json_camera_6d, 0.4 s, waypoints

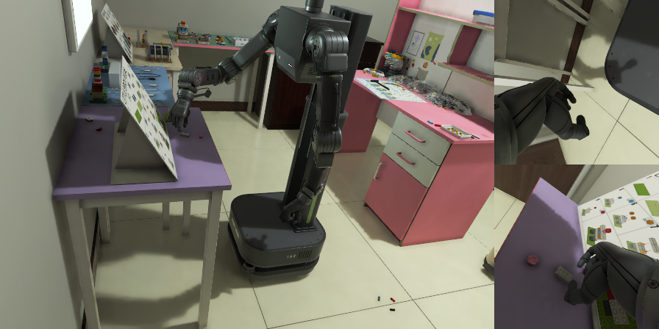R -247 -132 1278, -13 85 51, -21 48 -85, 17, tips 13 19 90, 14 60 92, 5 37 62, -8 34 55, -18 32 50. L 185 259 1443, -3 99 12, 100 2 7, 16, tips 14 -20 91, 14 -60 92, 6 -37 62, -8 -34 55, -18 -33 50. Base. Camera 1361, 13 -85 -51
{"right": {"position": [-0.247, -0.132, 1.278], "rotation": [0.970, 0.218, -0.112, -0.206, 0.479, -0.854], "gripper": 0.017, "thumb": [0.013, 0.019, 0.090], "index": [0.014, 0.060, 0.092], "middle": [0.005, 0.037, 0.062], "ring": [-0.008, 0.034, 0.055], "little": [-0.018, 0.032, 0.050]}, "left": {"position": [0.185, 0.259, 1.443], "rotation": [-0.071, -0.119, 0.990, 0.997, 0.017, 0.073], "gripper": 0.016, "thumb": [0.014, -0.020, 0.091], "index": [0.014, -0.060, 0.092], "middle": [0.006, -0.037, 0.062], "ring": [-0.008, -0.034, 0.055], "little": [-0.018, -0.033, 0.050]}, "base": [0.000, 0.000, 0.000]}

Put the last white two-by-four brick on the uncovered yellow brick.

{"right": {"position": [-0.242, -0.107, 1.291], "rotation": [0.969, 0.219, -0.112, -0.205, 0.472, -0.857], "gripper": 0.017, "thumb": [0.013, 0.018, 0.091], "index": [0.014, 0.060, 0.092], "middle": [0.005, 0.037, 0.061], "ring": [-0.008, 0.034, 0.055], "little": [-0.017, 0.032, 0.049]}, "left": {"position": [0.185, 0.259, 1.444], "rotation": [-0.071, -0.118, 0.990, 0.997, 0.018, 0.073], "gripper": 0.016, "thumb": [0.014, -0.019, 0.091], "index": [0.014, -0.059, 0.092], "middle": [0.006, -0.036, 0.061], "ring": [-0.008, -0.034, 0.056], "little": [-0.018, -0.033, 0.050]}, "base": [0.000, 0.000, 0.000]}
